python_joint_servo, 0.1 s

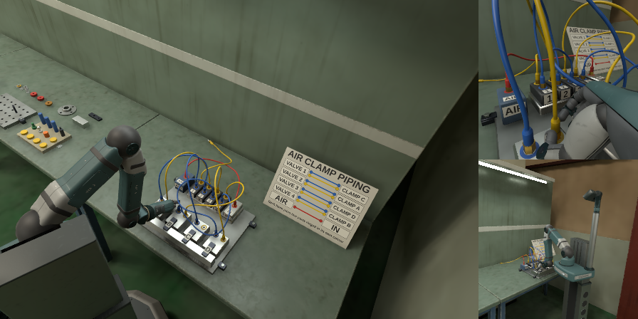R joints 81 54 140 -77 50, 162 -435 60, 54 -45 -71, -49 -85 17, 12, tips 22 28 106, 17 65 108, 7 44 66. Torso joints 700. Base. Camera -627 -119 1156, 54 -48 -70, -59 -80 9
arm.servo_j([1.420, 0.947, 2.451, -1.345, 0.877])
arm.gripper.move(0.012)
arm.move_thumb(0.022, 0.028, 0.106)
arm.move_index(0.017, 0.065, 0.108)
arm.move_middle(0.007, 0.044, 0.066)
torso.move(0.700)
base.move(0.000, 0.000, 0.000)

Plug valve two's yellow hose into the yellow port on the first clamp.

arm.servo_j([1.420, 0.950, 2.452, -1.348, 0.876])
arm.gripper.move(0.015)
arm.move_thumb(0.017, 0.026, 0.106)
arm.move_index(0.017, 0.067, 0.108)
arm.move_middle(0.006, 0.044, 0.072)
